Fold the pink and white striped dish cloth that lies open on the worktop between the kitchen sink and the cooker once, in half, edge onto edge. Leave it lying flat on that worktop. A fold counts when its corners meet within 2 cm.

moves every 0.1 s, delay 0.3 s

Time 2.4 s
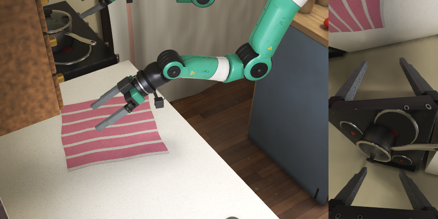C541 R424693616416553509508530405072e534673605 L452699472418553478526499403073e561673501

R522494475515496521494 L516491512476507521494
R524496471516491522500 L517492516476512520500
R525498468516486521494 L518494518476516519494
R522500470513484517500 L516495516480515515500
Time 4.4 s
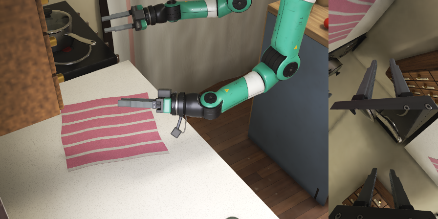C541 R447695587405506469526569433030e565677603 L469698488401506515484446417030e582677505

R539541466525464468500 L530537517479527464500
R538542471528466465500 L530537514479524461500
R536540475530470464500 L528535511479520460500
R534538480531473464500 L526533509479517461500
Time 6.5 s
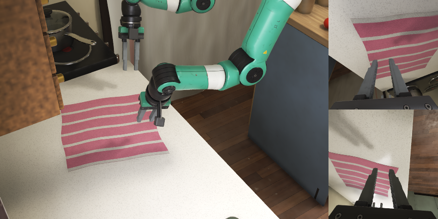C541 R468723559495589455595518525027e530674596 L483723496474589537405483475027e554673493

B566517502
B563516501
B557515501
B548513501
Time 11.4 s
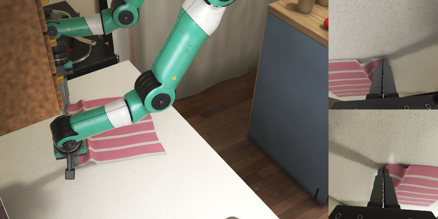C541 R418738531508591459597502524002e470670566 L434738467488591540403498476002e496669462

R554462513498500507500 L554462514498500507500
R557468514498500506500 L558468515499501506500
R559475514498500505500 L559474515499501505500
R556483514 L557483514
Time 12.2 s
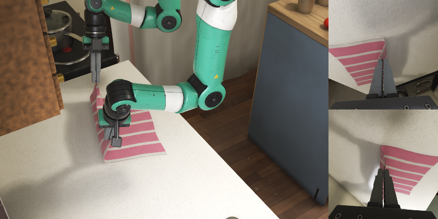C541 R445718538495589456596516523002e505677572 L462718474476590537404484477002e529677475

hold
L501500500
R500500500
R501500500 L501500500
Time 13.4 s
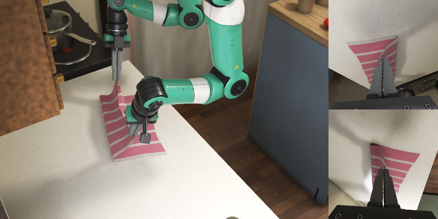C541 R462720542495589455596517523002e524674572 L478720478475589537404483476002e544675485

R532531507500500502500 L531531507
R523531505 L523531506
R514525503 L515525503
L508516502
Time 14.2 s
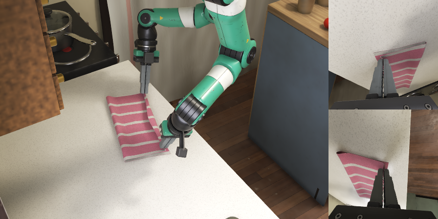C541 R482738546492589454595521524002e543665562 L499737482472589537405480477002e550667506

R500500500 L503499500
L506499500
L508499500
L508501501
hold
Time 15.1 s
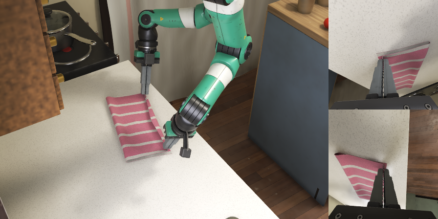C541 R483738546492589455595521524002e543665562 L501738483472589536405480477002e548666509

hold
R501500501500500500520 L501500500500500500521
R502500501500500500530 L502500500500500500531
R503499501 L503499500
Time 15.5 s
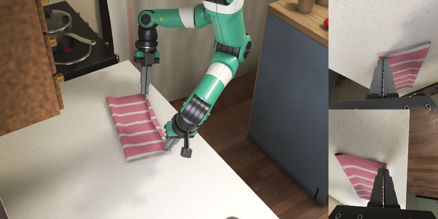C541 R483738546492589455595521524002e543665562 L502738483472589537405480477002e548666509

R504498501500500500518 L504498501500500500520
R504494501 L504494501
R503488501500500500504 L503488501500500500504
R501475500 L501474500
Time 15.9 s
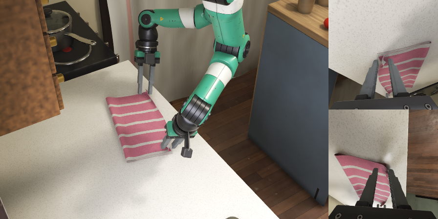C541 R483738546492589455595521524031e543664561 L502738483472589537405480477031e547666510

R499462500500500500504 L499462499500500500504
R497452499 L497452499
R496449498 L496450499
R496461498 L497461500
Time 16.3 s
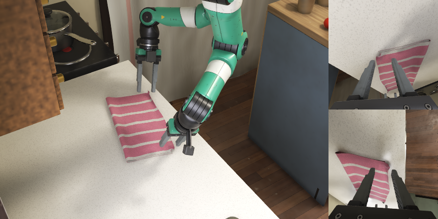C541 R484735546492589455595521524040e544663560 L503735483472589536405480477040e546665512

R498476499 L498476501
R499489499 L499489501
hold
hold
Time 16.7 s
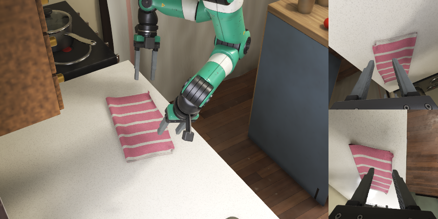C541 R483721546492589455595521524044e546663561 L502721482472589536405480477044e548665512

hold
hold
hold
hold
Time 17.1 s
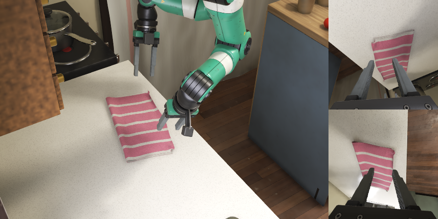C541 R483719546492589455595521524044e546663561 L502719483472589536405480477044e548665512

hold
hold
hold
hold
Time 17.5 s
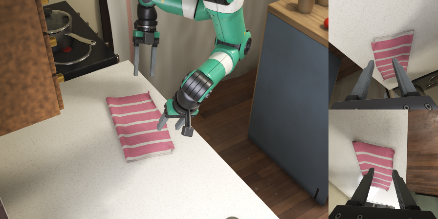C541 R483719546492589455595521524044e546663561 L502719483472589537405480477044e548665512

hold
hold
hold
hold
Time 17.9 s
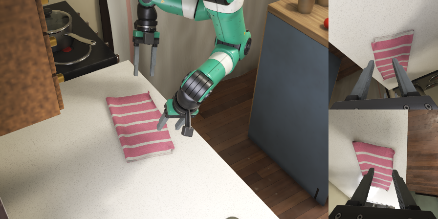C541 R483719546492589455595521524044e546663561 L502719483472589537405480477044e548665512

done
